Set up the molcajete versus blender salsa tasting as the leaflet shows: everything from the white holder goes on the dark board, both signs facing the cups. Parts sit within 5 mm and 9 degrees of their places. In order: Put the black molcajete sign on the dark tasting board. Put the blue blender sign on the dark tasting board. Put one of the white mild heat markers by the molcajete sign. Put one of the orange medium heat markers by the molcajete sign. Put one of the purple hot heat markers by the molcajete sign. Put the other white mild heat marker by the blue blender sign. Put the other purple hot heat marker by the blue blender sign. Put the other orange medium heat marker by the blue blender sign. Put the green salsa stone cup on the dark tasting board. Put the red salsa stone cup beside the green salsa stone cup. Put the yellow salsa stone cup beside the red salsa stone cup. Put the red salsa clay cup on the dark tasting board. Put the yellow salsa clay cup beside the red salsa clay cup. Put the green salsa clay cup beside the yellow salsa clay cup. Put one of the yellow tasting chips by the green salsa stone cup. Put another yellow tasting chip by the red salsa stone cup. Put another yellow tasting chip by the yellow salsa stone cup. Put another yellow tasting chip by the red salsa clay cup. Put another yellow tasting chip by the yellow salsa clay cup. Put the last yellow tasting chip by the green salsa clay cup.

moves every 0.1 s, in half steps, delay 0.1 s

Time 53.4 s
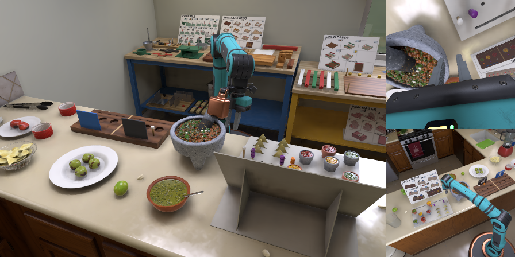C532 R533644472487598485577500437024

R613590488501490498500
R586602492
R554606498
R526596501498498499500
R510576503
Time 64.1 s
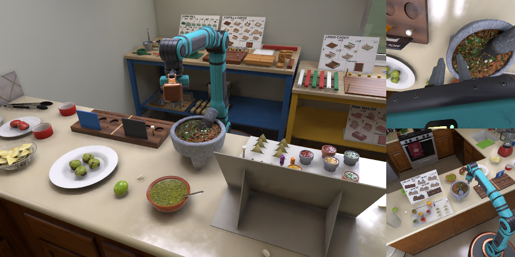C532 R479633500500600490600501503025

R639480447506456500500
R639488447506458500500
R637498446506458500500
R636512445506460500500
R633526448506462500500
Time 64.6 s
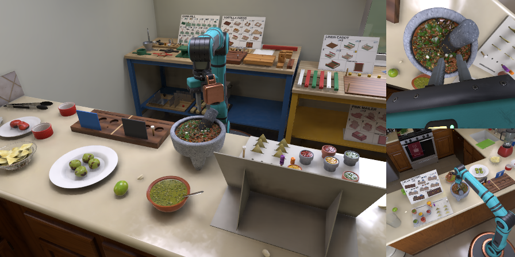C532 R507631489501600495594501533025

R629544450504464501500
R624560453504466501500
R616578457504468501500
R605594460503472500500
R587610466503478500500
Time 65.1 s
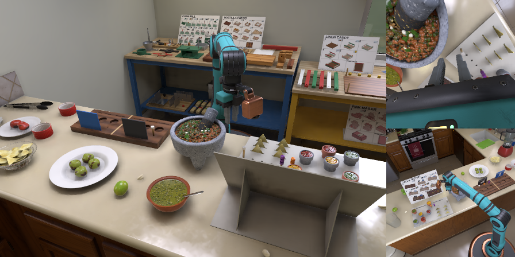C532 R533642478500600499583500555025

R569620475500484500500
R543620484500490500500
R522610493
R508586499
R503562503
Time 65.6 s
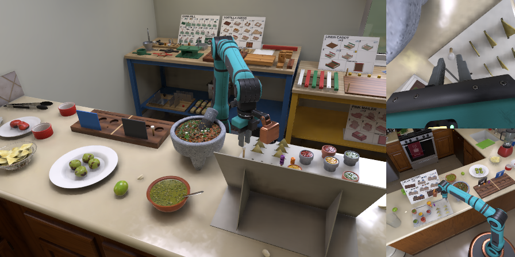C532 R544665474500600500578500563025

R502534504
R500514503
hold
hold
hold
hold
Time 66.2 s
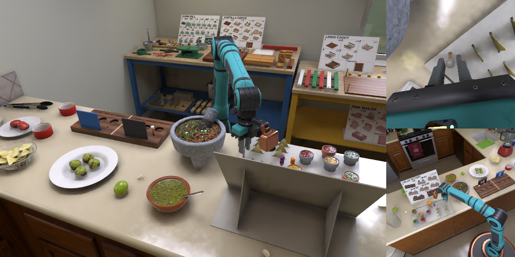C532 R544671474500600500578500563025

R499496504
hold
hold
R499496504500500500475
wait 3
R500490503
R500478503
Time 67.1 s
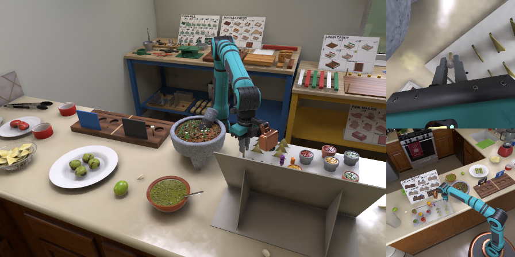C532 R544671474500600500578500563014

R499452502
R497420503
R489392507
R477372512
R462364517500502500500
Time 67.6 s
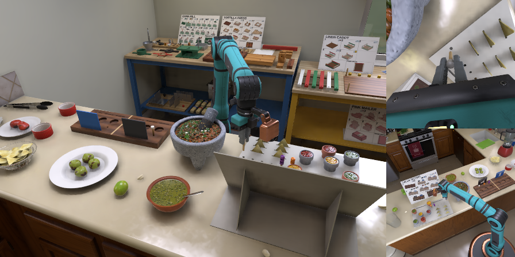C532 R543658474500600500578500563014

R445364524500504500500
R427376533500506500500
R407394542500506500500
R390420549502508501500
R377446553502510501500
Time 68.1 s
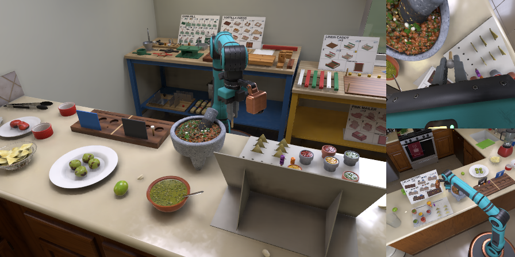C532 R529633480501600499580500560014

R368470556502510501500
R364488558500510500500
R360500560499510502500
R360508560500512503500
R360512560500512503500
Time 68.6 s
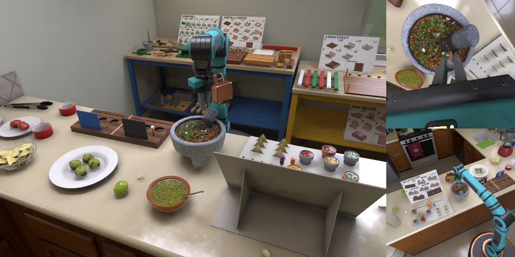C532 R503629490501600500584499554014

R361512558502512501500
R361516558502512501500
R361516558502512501500
R360518560500512503500
R360522560499512502500
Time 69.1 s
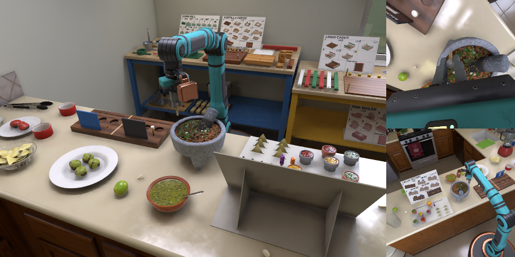C532 R474632502501600500588499547014

R361524558499512502500
R361526558499512502500
R363526559502512501500
R363526559502512501500
R363524557502512501500
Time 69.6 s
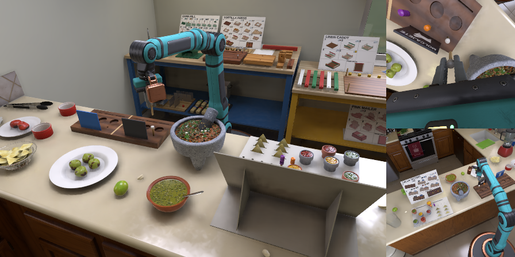C532 R446637513501600499592499539014

R363524557500512503500
R361524558500510503500
R361528558500510503500
R363532557502510501500
R364536555502510501500
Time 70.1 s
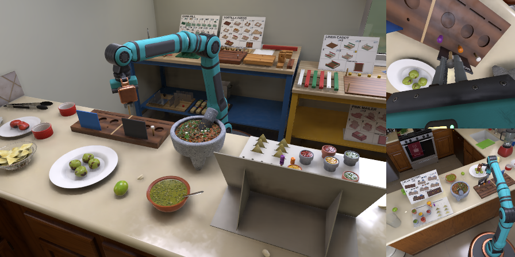C532 R418642524501600499595500532014

R367544555502510501500
R371554553502510501500
R386566548502508501500
R410574539502506501500
R440574525
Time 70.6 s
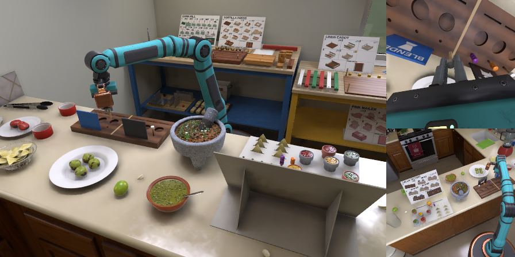C532 R392652535501600500597499525014

R469562515
R489544507
R499524502499500502500
hold
hold
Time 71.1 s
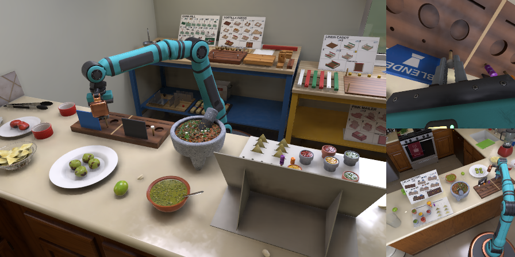C532 R386663537500600500597500524014

hold
hold
hold
hold
R504498498
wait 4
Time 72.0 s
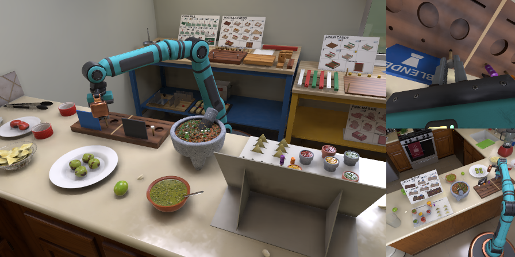C532 R386663537500600500597500524014

R503500503
R503504503
R503508503
R503510503
R503512503
R502512501
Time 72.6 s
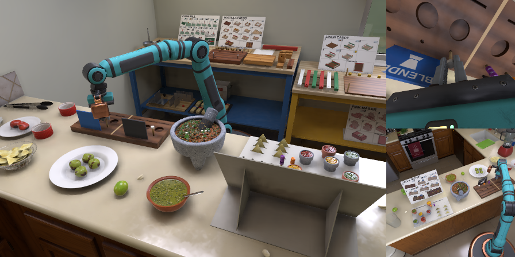C532 R387665537500600500597500524014

R503512500
R503512500
R503510500
hold
hold
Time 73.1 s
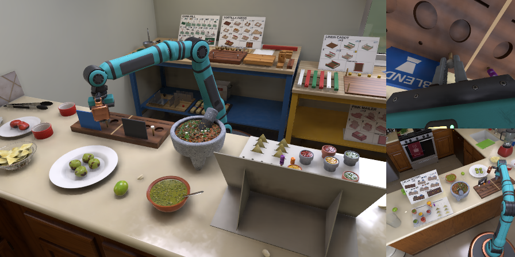C532 R387668537500600500597500524014

R502500501500500500514
R502500501500500500510
hold
hold
R503494500
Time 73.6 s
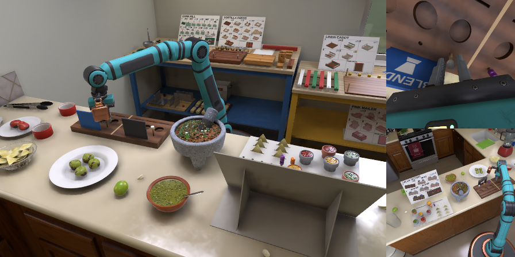C532 R387668537500600500597500524024

R503484500
R503468500
R508444496
R519422490
R546412474
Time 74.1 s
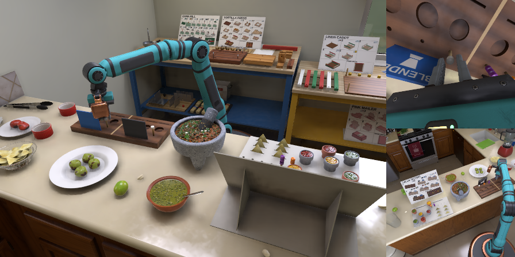C532 R387663537500600500597500524024

R574414456498500499500
R599430439
R614446431496498499500
R620464429
R625476427496498499500
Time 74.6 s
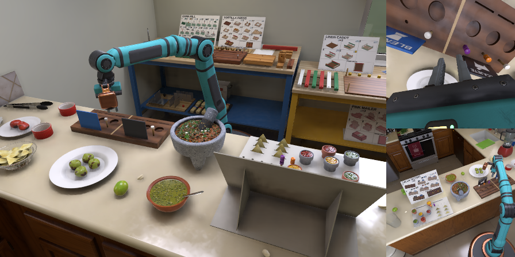C532 R403648527500600499597500525024

R626482429496498499500
R627486427494498498500
R628488430
R629490431494498498500
R631490433
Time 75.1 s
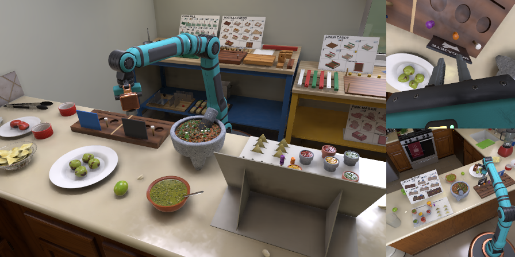C532 R429645512501600496597500526024

R632490434494498498500
R632488437
R632488437494498498500
R633488439
R633490439494498498500
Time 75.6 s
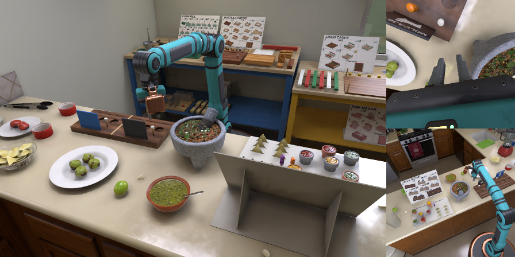C532 R456643498501600493596500527024

R633490442494498498500
R634490444494498498500
R636492445494498498500
R635494446
R636496448495498496500
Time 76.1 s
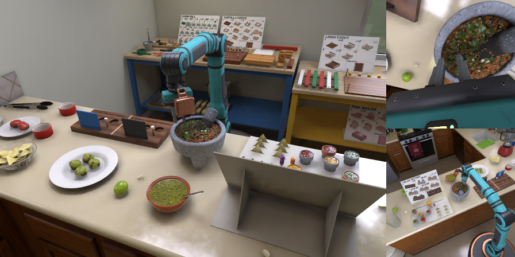C532 R483642486502600490596501529024

R636496448495498496500
R636498451494498498500
R638498452494498498500
R638500455494498498500
R640502456
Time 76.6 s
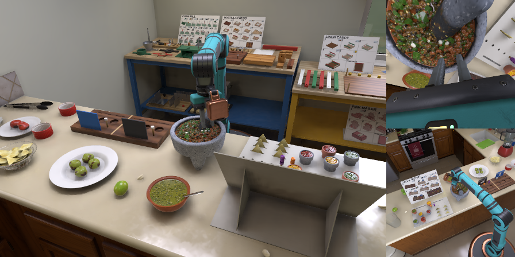C532 R511642475503599487595501530024

R638506457495498496500
R640508459495498496500
R639512460494498498500
R640516462
R639522463494498498500
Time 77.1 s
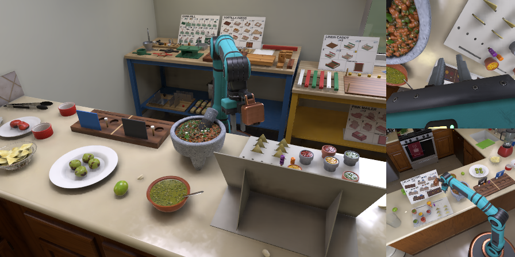C532 R539643466504599485595500531024

R638528465
R635538468495498496500
R631548469
R620564476497498497500
R603578480
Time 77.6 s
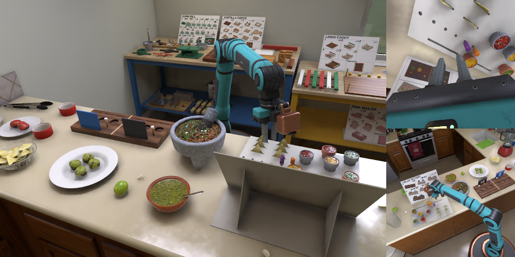C532 R567651459506598482595500532024

R571588487
R539588494
R516576500498500499500
R503558503
R500532503
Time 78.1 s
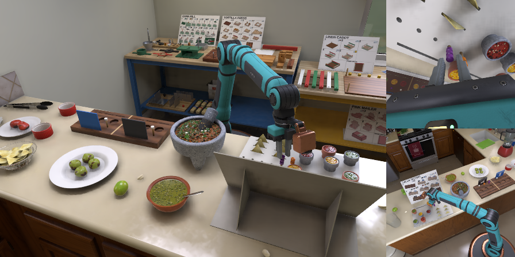C532 R579668456506598482595500532024

hold
hold
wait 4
R499496504
R498496506
hold
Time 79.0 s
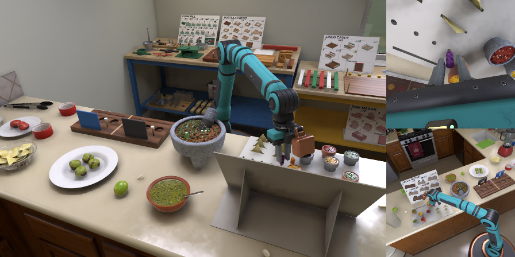C532 R578671456506598481595500532024

hold
hold
R500498503500500500475
hold
R499498502
hold
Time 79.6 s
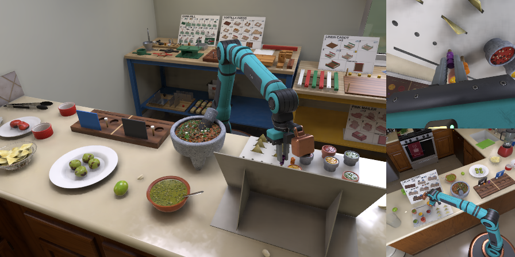C532 R578671457506598481595500532015

R499494502
R499484502
R497466503
R489438507
R477412512
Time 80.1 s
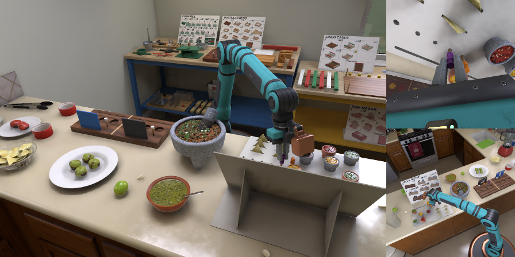C532 R578670457507598482595500532015

R451396524
R426392534
R404398545
R392408550
R385420552
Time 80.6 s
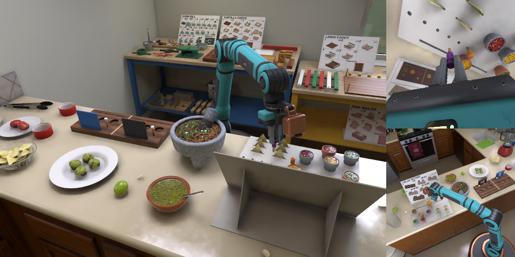C532 R567651461507598481595500532015

R378428554
R374436556
R371442556
R370450557
R367458558
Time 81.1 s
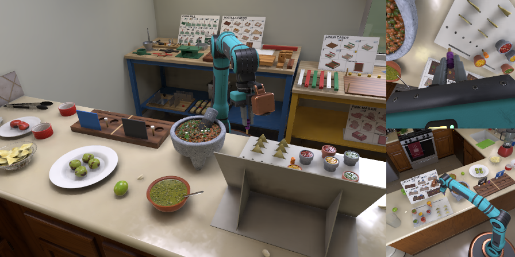C532 R543637471507598481595499532015

R364466561
R362474561
R362482561
R362488561
R362494561
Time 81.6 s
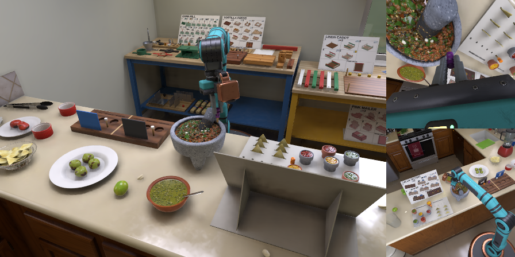C532 R515630483507598481595499532015

R362500561
R362506561
R362508561
R362510561
R360512560
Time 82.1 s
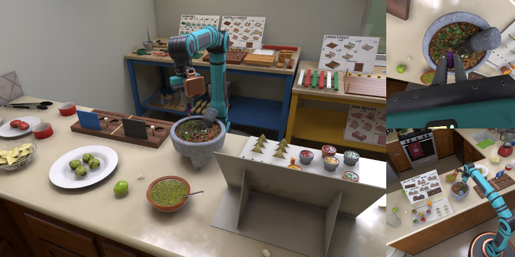C532 R487630495507598481595499532015

R360514560
R360514560
R363512559
R363510559
R362510561
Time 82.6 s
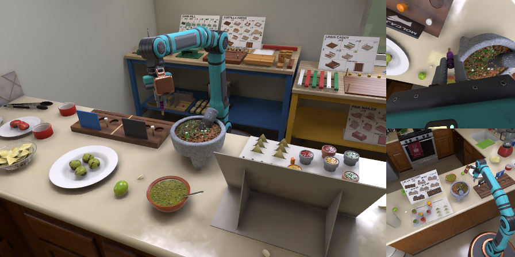C532 R459633506507598481595499532015

R362510561
R360510560
R360510560
R361512558
R361514558
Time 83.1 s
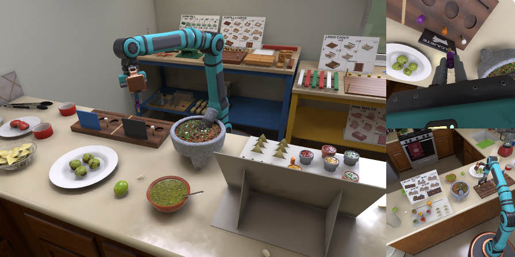C532 R430635518507598481595499532015

R361514558
R363516559
R363518559
R364522558
R364526558
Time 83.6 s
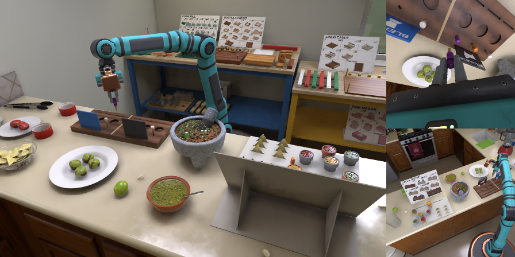C532 R402638530507598481595499533015

R367534555
R378552551
R394570544
R425588533
R456594521
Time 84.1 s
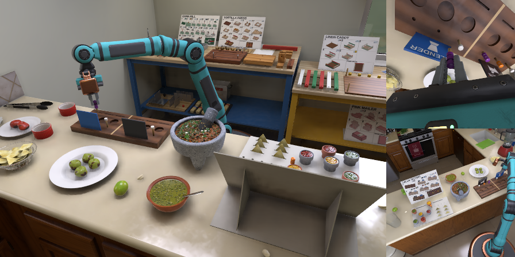C532 R376647541507598481595499532015

R484580510
R496558505
R500534503
hold
hold
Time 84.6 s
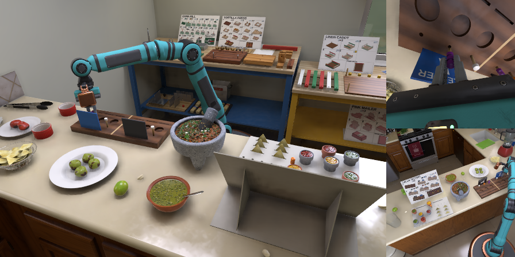C532 R370663544507598481595500532015

R503498500
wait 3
R504496498
R505496497
hold
hold
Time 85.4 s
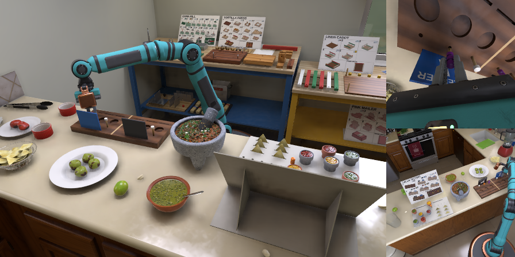C532 R370663543507598481595500532015

hold
R504498501
R504500501
R504504501
R503508503
R502510501
R503512500
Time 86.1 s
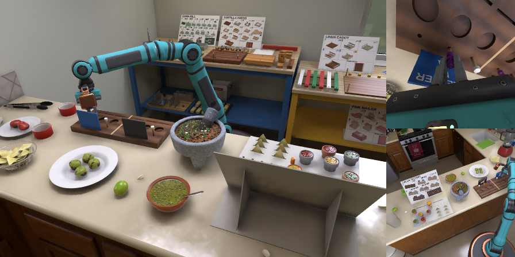C532 R370664543507598481595500532015

R503512500
R503512500
R503510500
R503508500
hold
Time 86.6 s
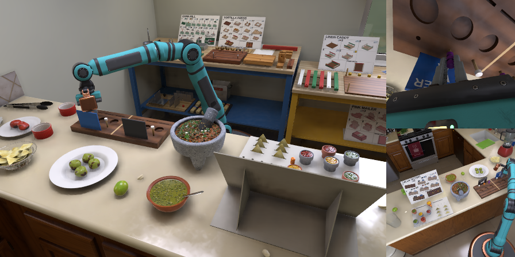C532 R370667543507598481595500532015

hold
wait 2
R503498500500500500514
R503498500500500500510
hold
hold
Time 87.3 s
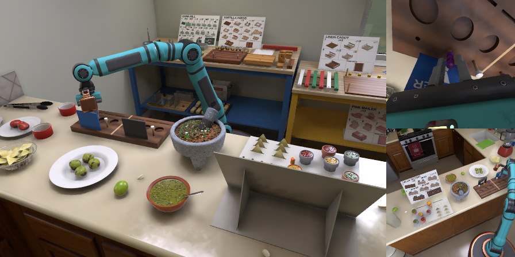C532 R370668543507598481595500532028

hold
R504486501
R503472503
R504444501
R504418498
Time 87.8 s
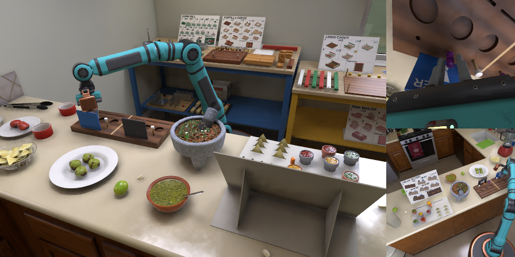C532 R370667543507598481595500532025

R518396489
R537388479
R566402462
R592424447500502500500
R611452434
